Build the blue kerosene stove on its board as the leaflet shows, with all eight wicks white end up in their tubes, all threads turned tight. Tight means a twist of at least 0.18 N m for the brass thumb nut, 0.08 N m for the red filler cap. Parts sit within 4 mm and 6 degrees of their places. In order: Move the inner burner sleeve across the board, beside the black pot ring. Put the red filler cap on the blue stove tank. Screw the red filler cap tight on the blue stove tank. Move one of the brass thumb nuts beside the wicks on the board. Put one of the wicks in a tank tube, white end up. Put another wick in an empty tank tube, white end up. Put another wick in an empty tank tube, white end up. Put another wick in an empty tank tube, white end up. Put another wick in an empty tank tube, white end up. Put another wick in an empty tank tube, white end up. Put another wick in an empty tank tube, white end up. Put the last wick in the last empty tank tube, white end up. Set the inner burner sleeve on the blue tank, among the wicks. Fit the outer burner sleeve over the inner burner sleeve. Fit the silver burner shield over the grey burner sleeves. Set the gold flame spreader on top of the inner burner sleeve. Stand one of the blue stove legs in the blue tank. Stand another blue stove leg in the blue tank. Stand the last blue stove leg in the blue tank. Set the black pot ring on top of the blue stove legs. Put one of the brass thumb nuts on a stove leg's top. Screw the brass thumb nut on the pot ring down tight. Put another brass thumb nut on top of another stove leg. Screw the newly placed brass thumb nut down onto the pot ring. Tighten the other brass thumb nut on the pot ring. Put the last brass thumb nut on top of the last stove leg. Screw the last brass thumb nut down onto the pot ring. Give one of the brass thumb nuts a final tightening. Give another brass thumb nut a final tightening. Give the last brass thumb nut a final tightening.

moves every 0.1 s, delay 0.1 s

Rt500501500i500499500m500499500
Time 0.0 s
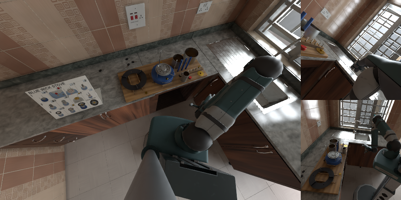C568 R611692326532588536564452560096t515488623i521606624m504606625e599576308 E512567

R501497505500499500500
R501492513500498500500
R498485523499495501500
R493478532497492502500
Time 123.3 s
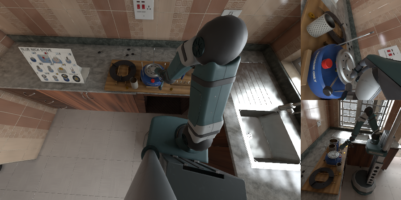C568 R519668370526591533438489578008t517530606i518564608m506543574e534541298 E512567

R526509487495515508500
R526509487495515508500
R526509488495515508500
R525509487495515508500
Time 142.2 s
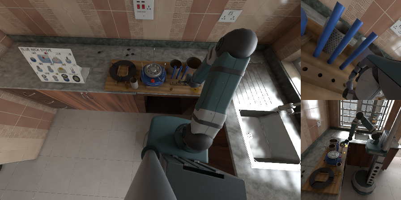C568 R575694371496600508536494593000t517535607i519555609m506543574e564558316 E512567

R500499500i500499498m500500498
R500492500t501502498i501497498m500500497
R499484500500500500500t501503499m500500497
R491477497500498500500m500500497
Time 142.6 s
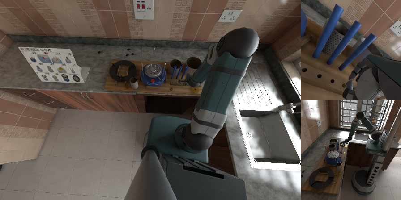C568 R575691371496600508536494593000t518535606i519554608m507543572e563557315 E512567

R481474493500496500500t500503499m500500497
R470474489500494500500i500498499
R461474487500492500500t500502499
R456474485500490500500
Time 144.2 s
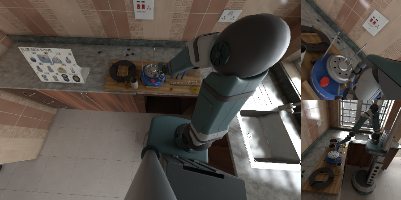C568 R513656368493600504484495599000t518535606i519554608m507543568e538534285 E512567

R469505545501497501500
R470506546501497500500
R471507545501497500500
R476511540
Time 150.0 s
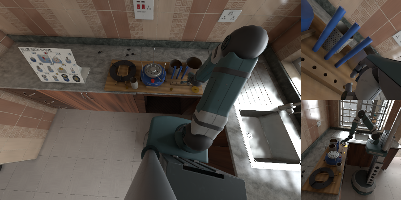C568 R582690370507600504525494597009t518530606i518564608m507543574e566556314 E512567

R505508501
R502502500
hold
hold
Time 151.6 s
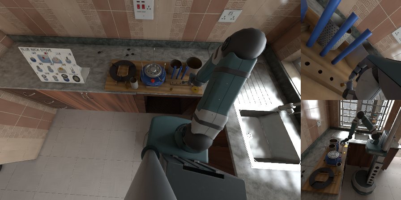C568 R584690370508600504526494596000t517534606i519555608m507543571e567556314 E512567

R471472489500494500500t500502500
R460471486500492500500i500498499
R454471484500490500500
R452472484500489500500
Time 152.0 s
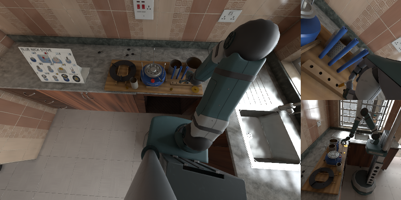C568 R568676365508600505515494599000t517535606i519554607m507543569e557544302 E512567

R451472484500488500500
R451472484499488501500
R450472483499488501500
R450472484500487501500
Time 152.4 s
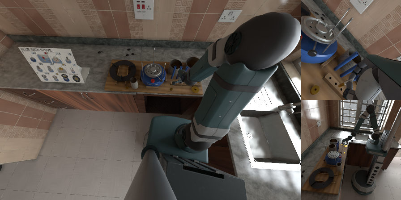C568 R549665358507600506498494600000t517535606i519554607m507543569e547535288 E512567

R448474490500486501500
R446479500499486501500
R447487515499487501500
R451496529500489501500
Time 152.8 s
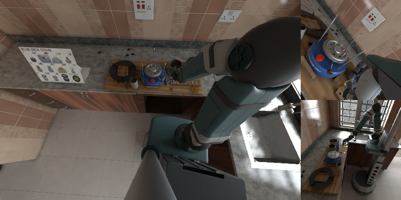C568 R531656357506600507481494598000t517535606i519554607m507543569e543531279 E512567

R454503539500491501500
R456507542500492501500
R457508543500493501500
R459507543500494501500
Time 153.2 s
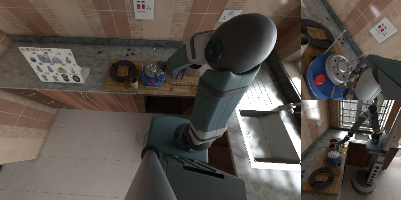C568 R513658373505600507468495595000t517535606i519554607m507543569e537536289 E512567

R461509540500495501500
R463513536501495501500
R470516526501496500500
R481518514
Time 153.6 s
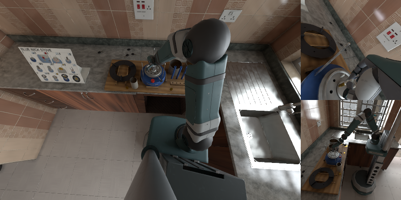C568 R498662389504600507462495592000t517535606i519554607m507543569e530544302 E512567

R491515504501499501500
R497508500
hold
hold
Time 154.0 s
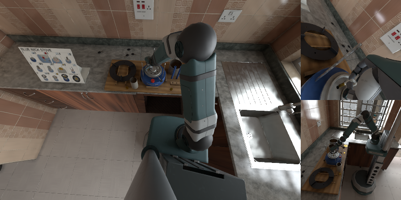C568 R495667391503600508460494592000t517535606i519554607m507543569e527549307 E512567

hold
R501503499
R501507498
R501510499
R500511500
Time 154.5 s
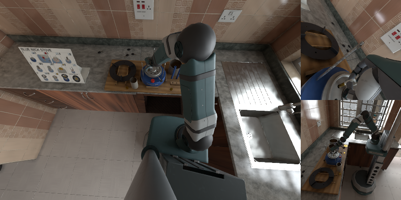C568 R495668390503600508460494592000t517535606i519554607m507543569e526550308 E512567

R500513500
R500514500
R500513500
R501512500
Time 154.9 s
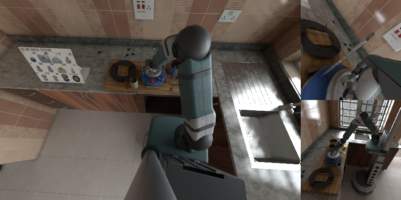C568 R495673390503600508460494592000t517535606i519554607m507543569e525553311 E512567

R501507500
hold
hold
hold
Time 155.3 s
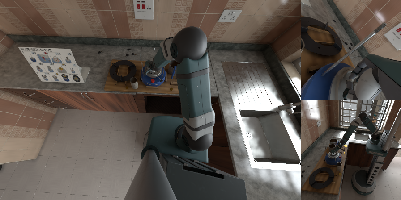C568 R495677390503600508460494592000t517535606i519554608m507543569e525554312 E512567

Ri500499500
Rt500499500i500499500
Rt500498500i500502500
Rt500495501i500504499
Rt500493501i499509499m500500501
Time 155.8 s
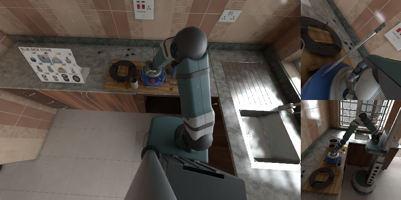C568 R495677390503600508460494592000t517534606i519555608m507543569e525554312 E512567

Rt500497500i499509500m500500502
Ri499505500m500500504
Rm500500504
R501495500i500499500
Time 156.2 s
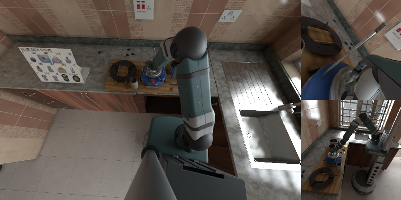C568 R495677390503600508460494592009t517530607i518564607m507543571e525554312 E512567

R504487499m499500502
R512477496500502500500
R521468494500504500500
R527462492500505500500
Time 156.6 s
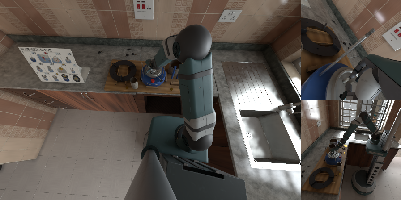C568 R497672390504600508461494592008t517530607i518564607m506543574e527551309 E512567

R531458491500505500500
R532457491499506500500
R533456491499506500500
R535456490499506499500
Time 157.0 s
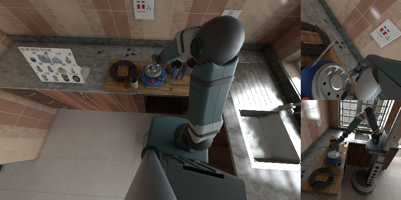C568 R509655386504600508469493595008t517530607i518564607m506543574e534540297 E512567

R536457490500507499500
R540467489500508500500
R546483488499510500500
R550502488499512501500
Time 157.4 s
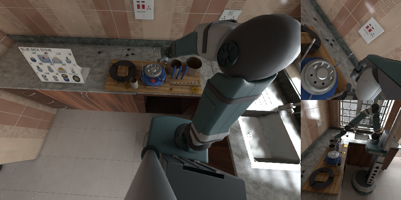C568 R524638381504600508478493597008t517530607i518564607m506543574e541532282 E512567

R549520488499512501500
R547530488500512501500
R546533488500512501500
R547533487500513501500
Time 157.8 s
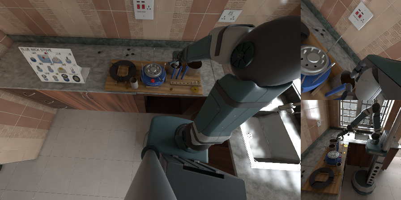C568 R542644376504600506496494600008t517530607i518564607m506543574e545532280 E512567

R547533487500513501500
R546534487500513501500
R546534487500513501500
R546535489500513501500
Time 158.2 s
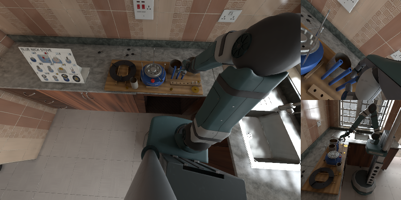C568 R560658370502600506514494599008t517530607i518564607m506543574e551535288 E512567

R545537492500512501500
R543539497500510500500
R540541502500509500500
R537542505501508499500
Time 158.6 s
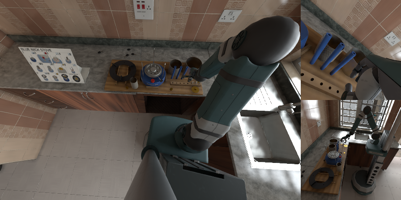C568 R580675367502600505532495594008t517530607i518564607m506543574e563545303 E512567

R533540507501506499500
R525534507500504499500
R514526504
R506517502
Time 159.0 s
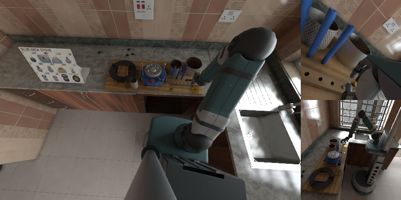C568 R590689369502600505539495592008t517530607i518564607m506543574e570555311 E512567

R503508500
hold
hold
hold
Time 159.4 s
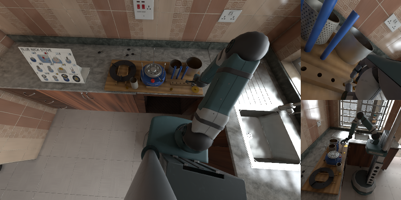C568 R592693370503600505540494592008t517530607i518564607m506543574e572559314 E512567

Rt500505500i500495500
hold
hold
Ri500495500
Rt500501500i500495500
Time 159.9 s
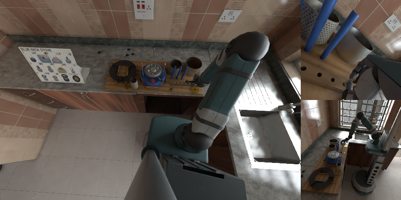C568 R592693370503600505540494592002t517534607i518560608m506543574e572559314 E512567

Rt500497500
Ri501495500
Rt500500499i500499499
Rt500503499i500498499m500500498
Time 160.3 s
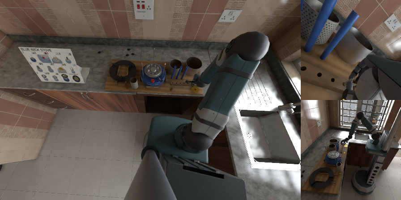C568 R592693370503600505540494592001t517533607i519555608m506543574e572559314 E512567

Rm500500497
R500495500
R500486500i500498499m500500497
R496477500
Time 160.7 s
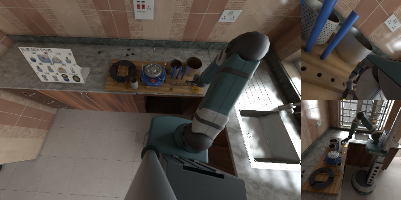C568 R592693370503600505540494592000t517535606i519554608m506543571e572558314 E512567

R489469501500498500500t501502499m500501498
R477467500500495500500
R462469497500492500500
R452473493500490500500
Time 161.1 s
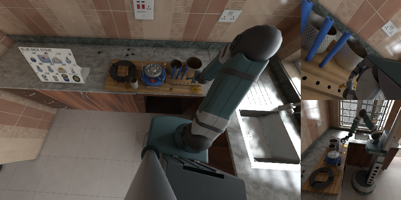C568 R588681370503600506537494593000t518535606i519554608m506544569e566549307 E512567

R448475493500489500500
R447476493499489501500
R446476493499488501500
R446476493500487501500
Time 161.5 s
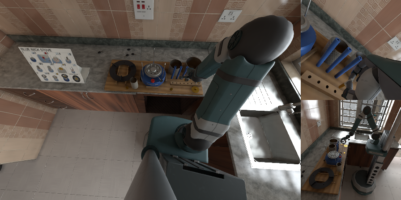C568 R568670367502600506522494597000t518535606i519554608m506544569e555540297 E512567

R445476493500487500500
R445475493500487501500
R445475492500487501500
R444476493500486501500
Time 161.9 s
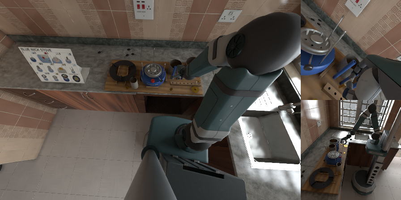C568 R546660364501600506504494600000t518535606i519554608m506544569e547534286 E512567

R443478495499486501500
R444486503499487501500
R446497514500488501500
R451511526500490500500
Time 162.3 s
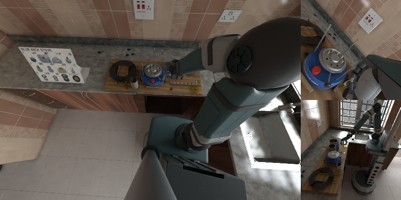C568 R525651363499600506484494599000t518535606i519554608m506544569e541531279 E512567

R457522535500493500500
R464527537500495501500
R469526536500496501500
R476524528
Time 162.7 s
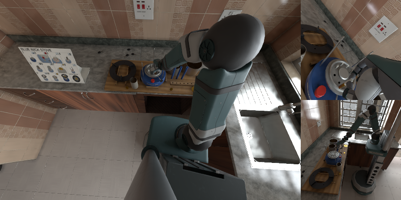C568 R508658376499600505473495596000t518535606i519554608m506544569e534538293 E512567

R484521518501498501500
R492515509
R497507503
hold
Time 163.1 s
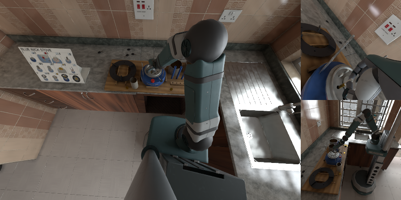C568 R501667384498600505470494595000t518535606i519554608m506544569e530546304 E512567

Rt499502500i500497499m500500499
hold
R500502501
R500506501
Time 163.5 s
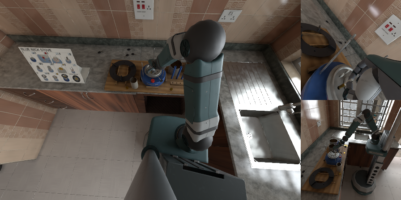C568 R500667385498600506470494595000t517535606i519554608m506544568e529546304 E512567

R500510501
R501514500
R501515500500500500500
R500515500
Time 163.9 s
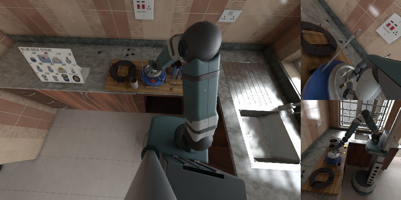C568 R500671385498600506470494595000t517535607i519554608m506544568e529548307 E512567

R500512500
hold
hold
hold
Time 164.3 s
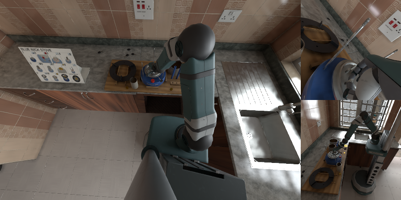C568 R500676385498600506470494595000t517535607i519554608m506544568e528551310 E512567

hold
Rt500502499i500499499
Rt500501500i500499500
Rt500499500i500501500
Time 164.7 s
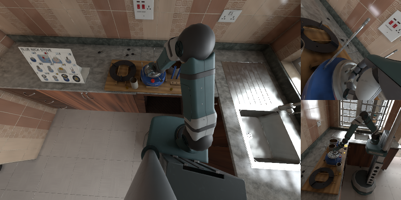C568 R500676385498600506470494595000t517535607i519554608m506544568e528551310 E512567

Rt500496501i500503500
Rt500494501i499505500
Rt500493500i499510499m500500502
Rt501498499i499507499
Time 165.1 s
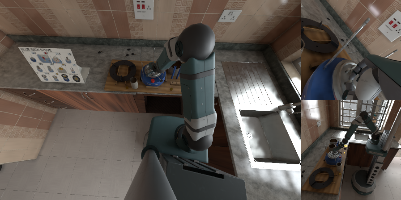C568 R500676385498600506470494595006t517530608i518558608m506544568e528551310 E512567

Rt501501499m500501503
R501499499i500501500m500500502
R504493495m500500502
R508486490500501500500m500500502
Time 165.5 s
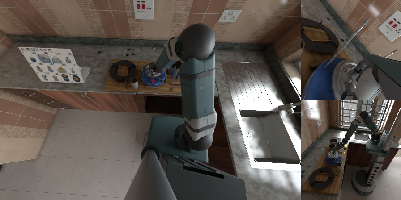C568 R500676385498600506470494595010t517530607i518564607m506545571e528551310 E512567

R516480480500502500500m500500502
R523476470500503500500m500500502
R528473464500504500500
R532474462499505500500
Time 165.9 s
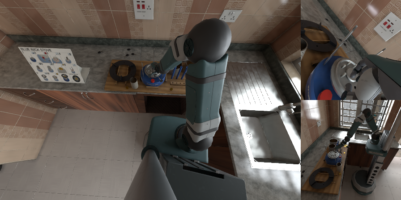C568 R506668377498600506473493596009t518530606i518564607m506544573e532543301 E512567

R540480467499507499500m500500501
R547489475499509499500
R552502488499511499500
R555513499500512498500
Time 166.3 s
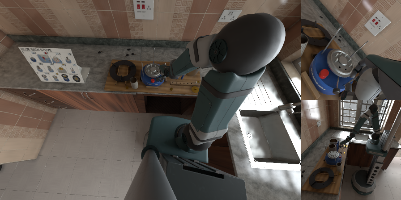C568 R524659363499600506485494599009t518530606i518564607m506544574e541534286 E512567

R557518506500513498500
R558520507499513498500
R558520507500513498500
R558520507500512498500
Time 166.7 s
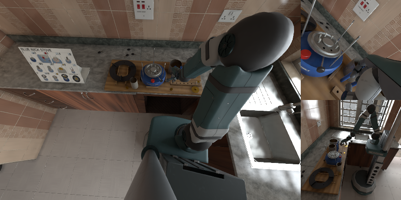C568 R544666364501600506500494600009t518530606i518564607m506544574e546536292 E512567

R558520507500512498500
R559520507500512498500
R559520507500511498500
R558520507500511498500
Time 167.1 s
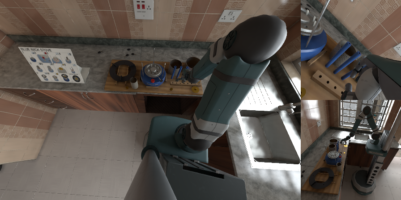C568 R569675367505600505519494598009t518530606i518564607m506544574e558544302 E512567

R558520506500510498500
R557520505500510498500
R551523504500509498500
R542526502500507499500
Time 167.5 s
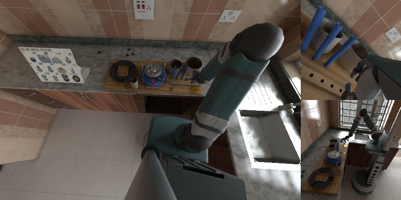C568 R589682369507600504532494595009t518530606i518564607m506544574e567550307 E512567

R527526500500504499500
R513522498500502499500
R505513498
hold
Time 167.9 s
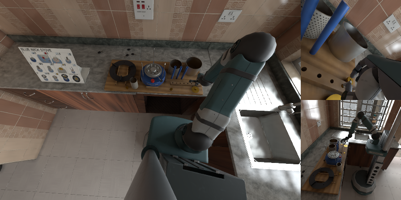C568 R600692370508600503538494592009t518530606i518564607m506544574e575559312 E512567

hold
hold
R500500500t500505500i500495500
hold
hold
